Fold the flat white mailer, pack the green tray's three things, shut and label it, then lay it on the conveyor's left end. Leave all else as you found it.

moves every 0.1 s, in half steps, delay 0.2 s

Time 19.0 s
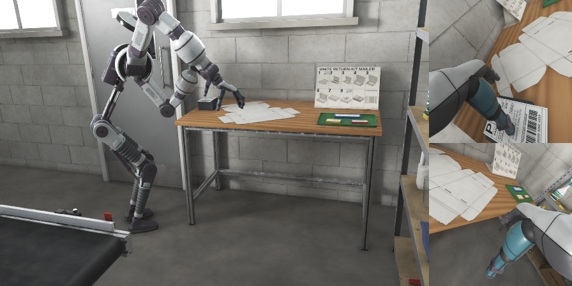C518 R518626810500600499595500532119t521487652i530630654m506630655e421487784 L494636961501600500405501468119t521513652i530370654m506370654e402667988

hold
B499499500
B497497500
B495493500
B492490500
B489487500
B487484500
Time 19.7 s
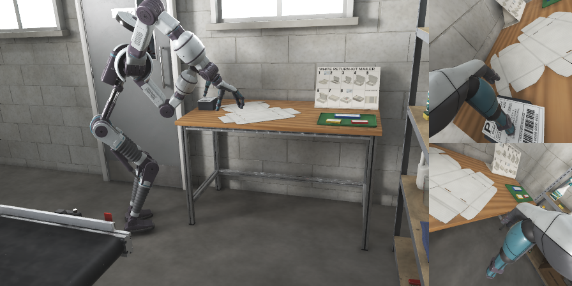C518 R517626808500600499595500532119t521487652i530630654m506630655e420487782 L493636960501600500405501468119t521513652i530370654m506370654e401667986

B485480500
B483478500
B480475500
B478473500
B476470500
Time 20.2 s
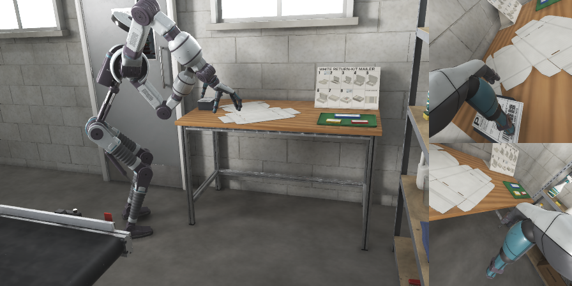C518 R513626795500600499595500532119t521487652i530630654m506630655e416487771 L489636947501600500405501468119t521513652i530370654m506370654e397667975

B475468500
B474467500
B472465500
B471464500
B470463500
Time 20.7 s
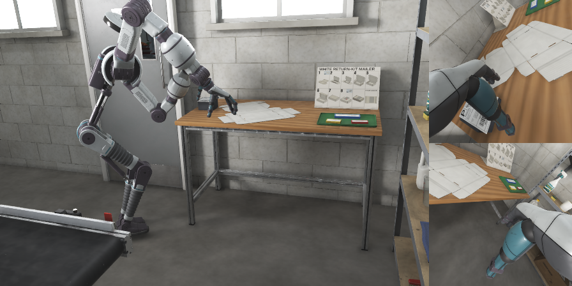C518 R505626774500600499595500532119t521487652i530630654m506630655e409487751 L481636926501600500405501468119t521513652i530370654m506370654e390667955

B470462500
B469461500
B469461500
B469461500
B470461500
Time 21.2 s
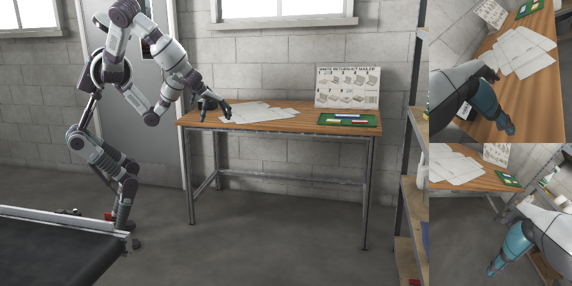C518 R496626749500600499595500532119t521487652i530630654m506630655e400487726 L472636901501600500405501468119t521513652i530370654m506370654e381667930

B470462500
B471463500
B471465500
B473466500
B474467500
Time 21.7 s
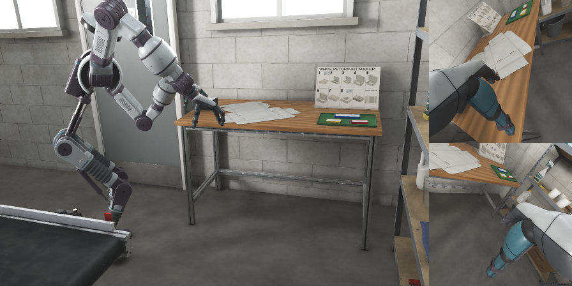C518 R487626724501600499595500532119t521487652i530630654m506630655e390487701 L463636876501600501405501468119t521513652i530370654m506370654e372667905

B476469500
B477472500
B479474500
B481477500
B484480500
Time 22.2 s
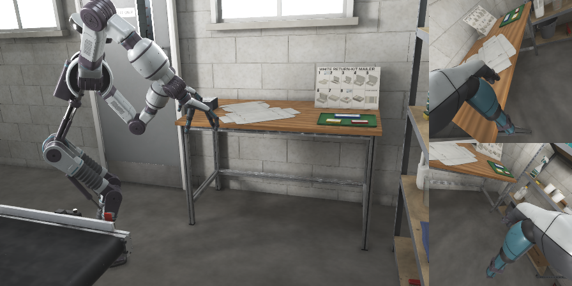C518 R479626704500600500595500532119t521487652i530630654m506630655e383487680 L455636856501600501405501468119t521513652i530370654m506370654e364667884

B486482500
B489485500
B491489500
B493492500
B496495500
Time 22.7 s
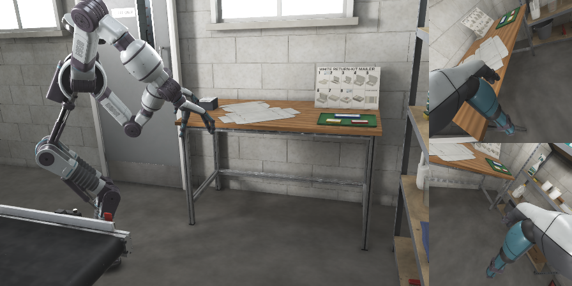C518 R475626691501600500595500532119t521487652i530630654m506630655e377487666 L451636843501600501405501468119t521513652i530370654m506370654e359667870

hold
B500499500
B501497502
B502495503
B503493504
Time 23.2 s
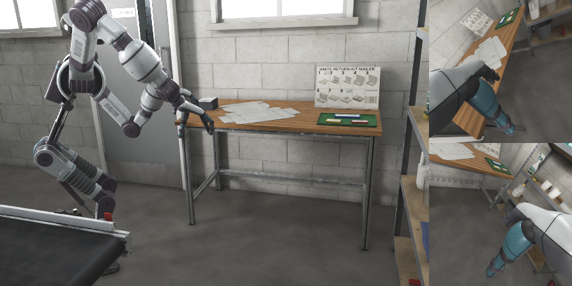C518 R474626690501600499595500532119t521487652i530630654m506630655e377487664 L450636842501600500405501468119t521513652i530370654m506370654e358667868

B504492505
B505490506
B506489507
B507487509
B508485510
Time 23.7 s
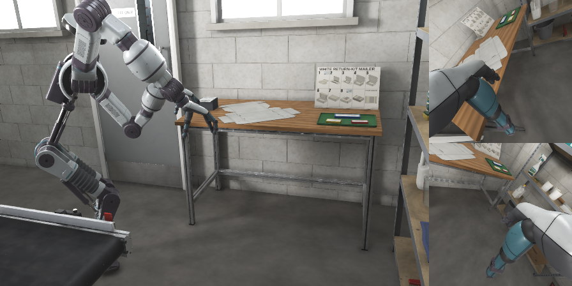C518 R479626690501600499594500533119t521487652i530630654m506630655e382487662 L452636841501600500406501466119t521513652i530370654m506370654e360667866

B508483511
B509482511
B510480512
B511479513
B512478515
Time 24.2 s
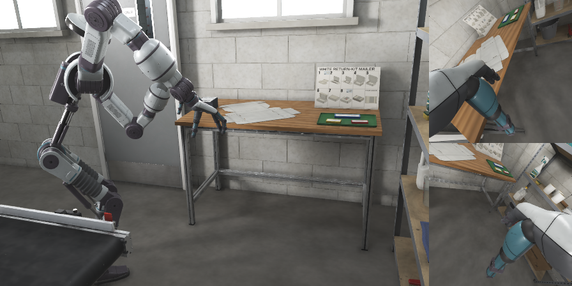C518 R491626690501600499593500538119t521487652i530630654m506630655e396487658 L458636840501600500407501462119t521513652i530370654m506370654e364667861

B512476516
B513474517
B514473517
B515472518
B515471519
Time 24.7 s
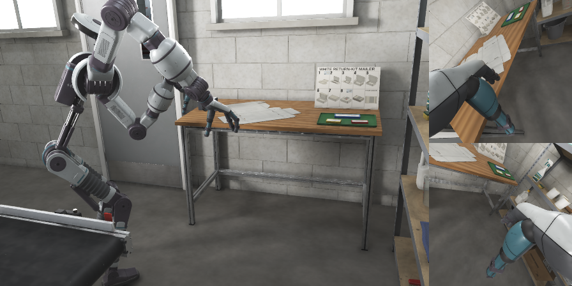C518 R506626692501600499590500543119t521487652i530630654m506630655e411487655 L464636840501600500410501457119t521513652i530370654m506370654e369667856

B516469520
B516468520
B517467521
B518467522
B518466522
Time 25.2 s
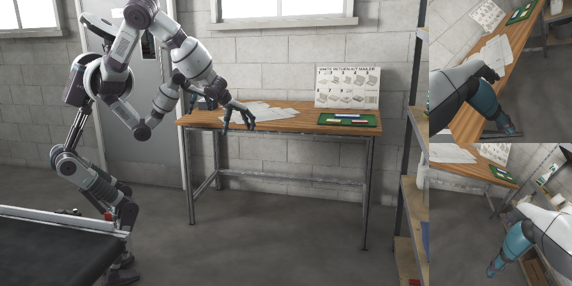C518 R528626695501600499587500550119t521487652i530630654m506630655e439487651 L474636839501600501414501450119t521513652i530370654m506370654e379667847

B518464523
B519463524
B520463524
B520463524
B520462524
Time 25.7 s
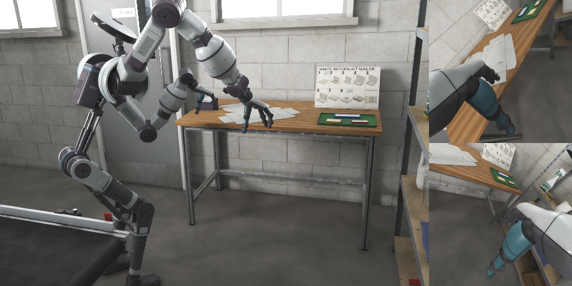C518 R549626701501600500582500557119t521487652i530630654m506630655e461487649 L484636840501600501418501443119t521513652i530370654m506370654e387667840

B520461525
B521461526
B521461526
B521460525
B521460526
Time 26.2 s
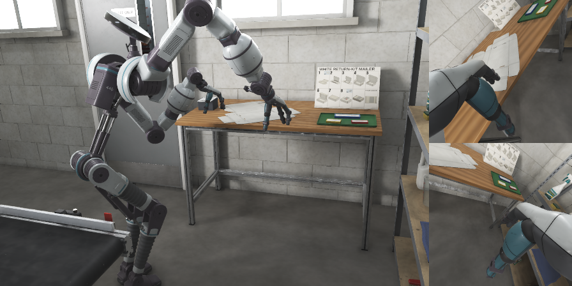C518 R574626709501600500576500564119t521487652i530630654m506630655e490487649 L496636841501600501424501435119t521513652i530370654m506370654e399667833

B521460526
B521460526
B521460526
B521460526
B521460526
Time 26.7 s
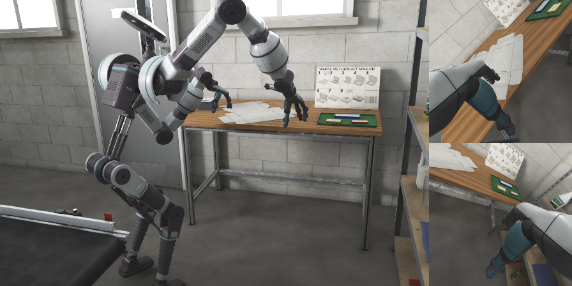C518 R599626720501600500570500572119t521487652i530630654m506630655e521487652 L508636844500600501430501428119t521513652i530370654m506370654e412667826

B521460525
B521460525
B520461525
B520462525
B520463525
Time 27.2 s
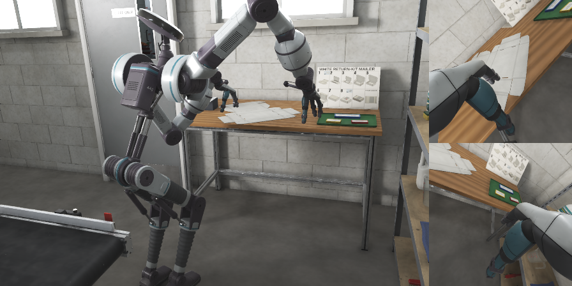C518 R622626734501600500562500578119t521487652i530630654m506630655e551487658 L519636848500600501438501422119t521513652i530370654m506370654e426667821

B520463524
B519463523
B518464523
B518465523
B518466522
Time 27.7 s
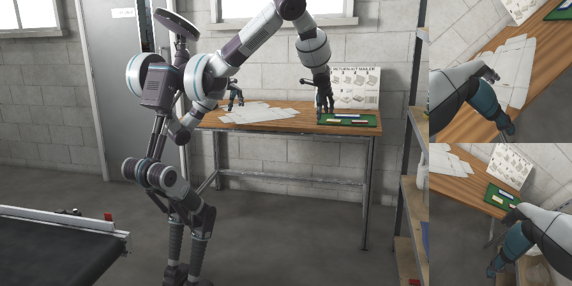C518 R644626750501600500554500584119t521487652i530630654m506630655e584487669 L530636853500600501446501416119t521513652i530370654m506370654e442667816

B517467521
B517469520
B516470520
B515470519
B515471518
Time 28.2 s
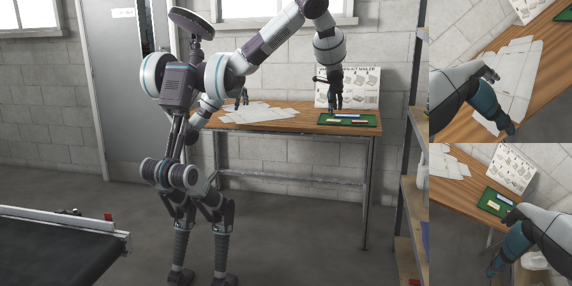C518 R659626763501600500548500588119t521487652i530630654m506630655e603487677 L538636858500600501452501412119t521513652i530370654m506370654e452667814

B514473517
B513474517
B513476516
B512477515
B511479514
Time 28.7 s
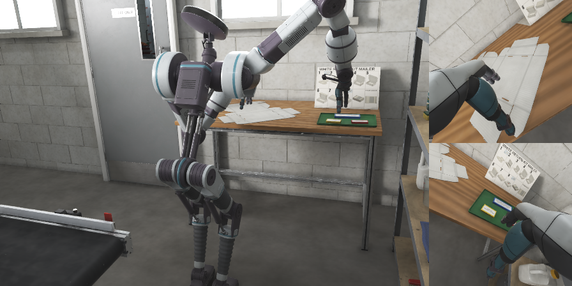C518 R672626776501600500542500591119t521487652i530630654m506630655e623487686 L545636862500600501458501409119t521513652i530370654m506370654e462667813

B510480513
B509482512
B508483511
B508485509
B507486508
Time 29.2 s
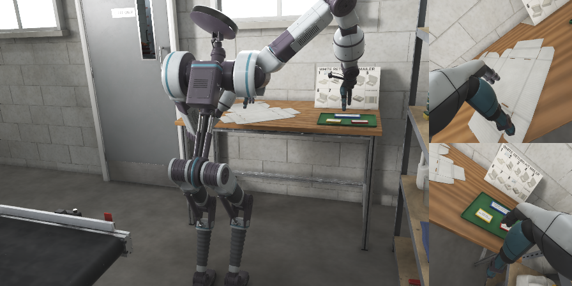C518 R681626786501600500537500593119t521487652i530630654m506630655e637487695 L550636866500600501463501407119t521513652i530370654m506370654e469667813

B506488508
B505490507
B504492505
B503493504
B503495503
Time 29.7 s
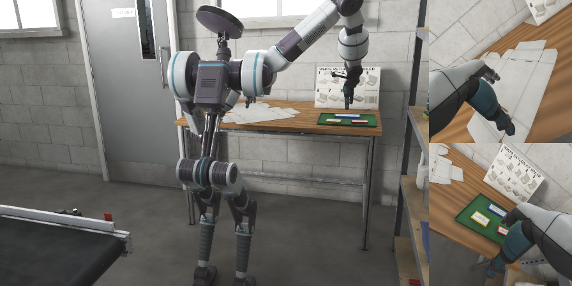C518 R687626792501600500534500594119t521487652i530630654m506630655e646487700 L553636868500600501466501406119t521513652i530370654m506370654e475667813

hold
B501499501
hold
hold
hold
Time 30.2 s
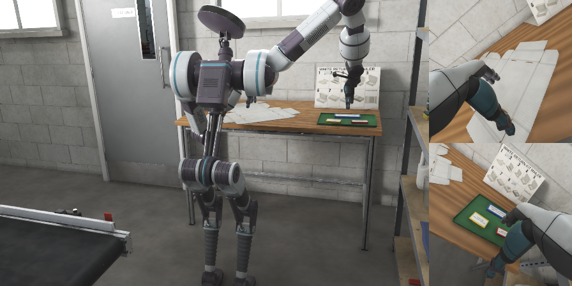C518 R688626794501600500534500594119t521487652i530630654m506630655e648487701 L553636869500600501466501406119t521513652i530370654m506370654e476667813

hold
hold
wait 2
R502498501
R507496504503502499500
R515494507505502497500
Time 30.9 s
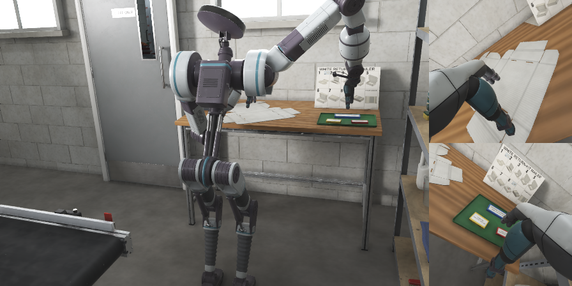C518 R688626794501600500534500594119t521487652i530630654m506630655e648487702 L553636869500600501466501406119t521513652i530370654m506370654e476667813

R518492508508502496500
R524488510508504494500
R529486513508506494500
R533484515511508493500
R538482514511508491500e518532457
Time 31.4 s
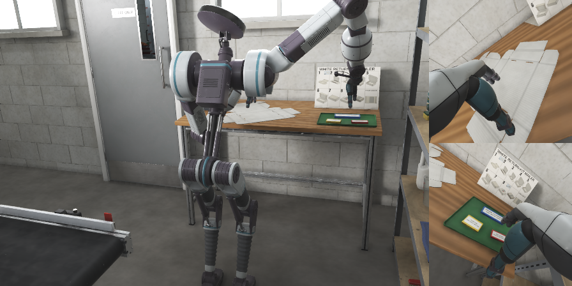C518 R693623796504600506536493593119t521487652i530630654m506630655e650490697 L553636869500600501466501406119t521513652i530370654m506370654e476667813

R542480513511508491500e518538455
R546480512511510491500e520542456
R548482513511512493500e521548454
R549482511511512493500e523554453
R548486509511512493500e523560453
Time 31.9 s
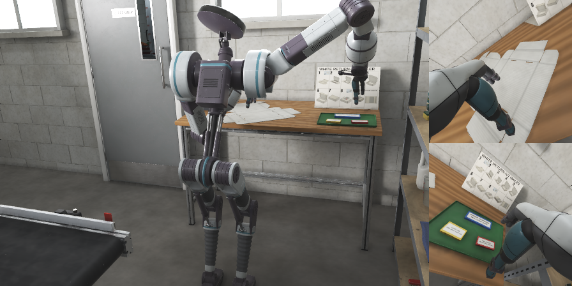C518 R704618801512598515543481588119t521487652i530630654m506630655e654498688 L553636869500600501466501406119t521513652i530370654m506370654e476667813

R548486509510514495500e525568453
R543490509507514498500e526574458
R539494510504512499500e527578462
R532500510503510503500e527584467
R526506512501508504500e527588473
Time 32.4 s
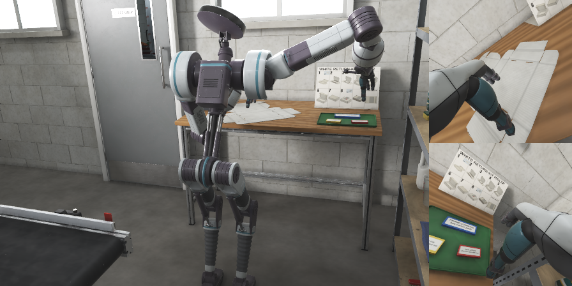C518 R717614804518596521553473580119t521487652i530630654m506630655e660513677 L553636869500600501466501406119t521513652i530370654m506370654e476667813

R516510516500504508500e526590483
R508516521499500510500e524592489
R496522526496496511500e524594497
R486526531496492513500e523590507
R477528539495486515500e522588517
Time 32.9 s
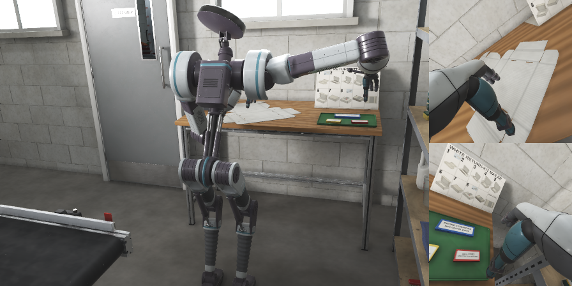C518 R722617808511597520558478578119t521487652i530630654m506630655e667536671 L553636869500600501466501406119t521513652i530370654m506370654e476667813

R467532546495480515500e522588530
R458534554498476514500e520586536
R450532560500472513500
R442528566501468511500
R434524570501464509500e514574561
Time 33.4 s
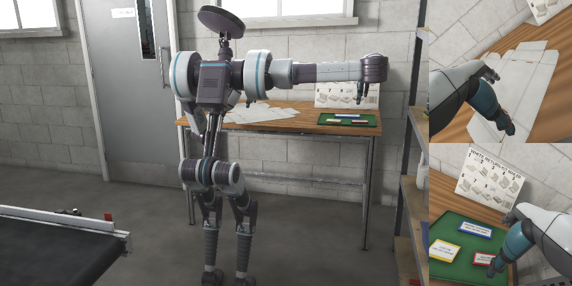C518 R710627822492598516543489590119t521486652i530630654m506630655e674565680 L553636869500600501466501406119t521513652i530370654m506370654e476667813

R428518576503462509500e512564569
R422506582506458508500e509558572
R418502581508458507500e506554575
R417492579509458505500e503546576
R413484578511458504500e501540578
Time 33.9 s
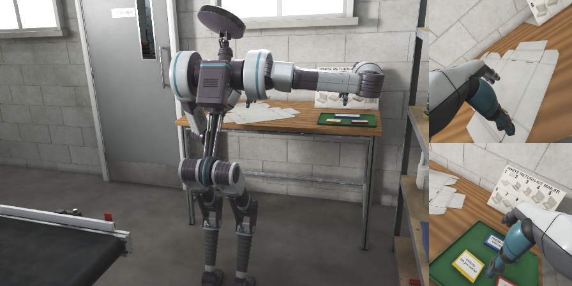C518 R692630840481597514512488599119t521486652i530630654m506630655e677580694 L553636869500600501466501406119t521513652i530370654m506370654e476667813

R413476576514458502500e498534579
R415472572514460502500e496528580
R413468569516460503500e494520580
R415462565516460501500e493512577
R419458558517464499500e492508573
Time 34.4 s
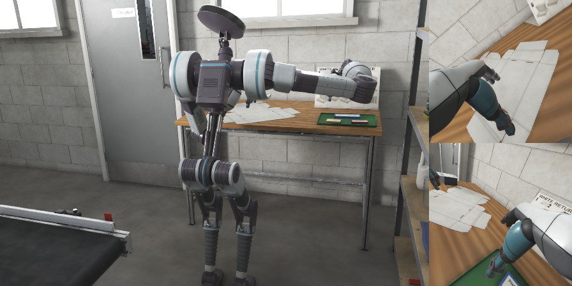C518 R668625861472595516474477594119t521486652i530630654m506630655e676591716 L553636869500600501466501406119t521513652i530370654m506370654e476667813

R423458553517466499500e491504570
R428458549516468501500e489500568
R432458542516470501500e489500563
R436460537517472499500e489498555
R442462532515476498500e489494549
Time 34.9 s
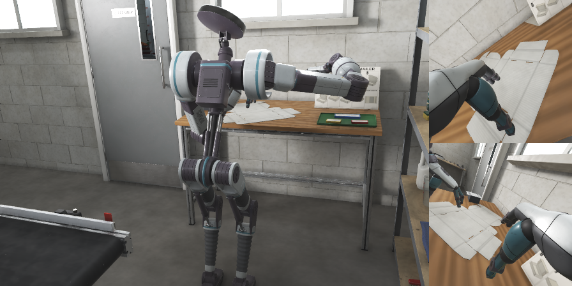C518 R646613876467592520445463575119t521486652i530630654m506630655e674592736 L553636869500600501466501406119t521513652i530370654m506370654e476667813

R449466528513478500500e488494544
R457470522512480502500e490494539
R463476518510484501500e492494533
R472480514508488500500e493496523
R478484510506492500500e495496517
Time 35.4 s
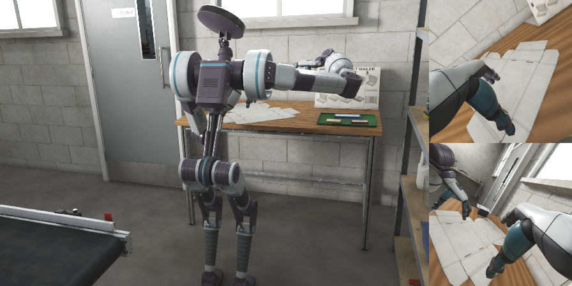C518 R631603884462589525429455554119t521486652i530630654m506630655e670591751 L553636869500600501466501406119t521513652i530370654m506370654e476667813

R486490506504496499500
R493494502502498501500
hold
hold
R499510502t500501500i500499500m500499500 L491502508501508496500t500499500i500501500m500501500e467498513
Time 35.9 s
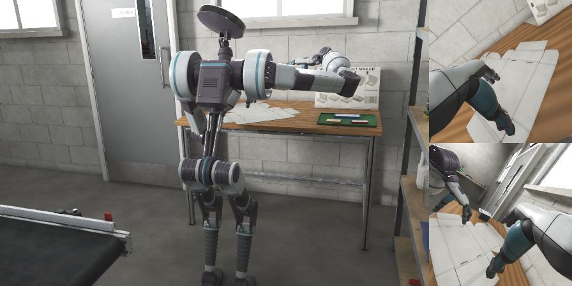C518 R627600886461588527427453550119t521486652i530630654m506630655e669590753 L553636869500600501466501406119t521513652i530370654m506370654e476667813

R499522502t500504501i500496501m500495500 L480504517504518493500t500496501i500504501m500505500e430494524
R497532501t500508501i500492501m500492500 L467506525505526491500t500492501i500508501m500508500e404492526
R498534499t500510501i500490501m500490500 L461506530505530489500t500490501i500510501m500510500e393490519
R500536500t500511500i500490500m500489500 L461506530506534487500t500489500i500510500m500511500e401496502
R500538500t500510500i500490500m500489500 L461506530507534485500t500490500i500510500m500511500e413502490
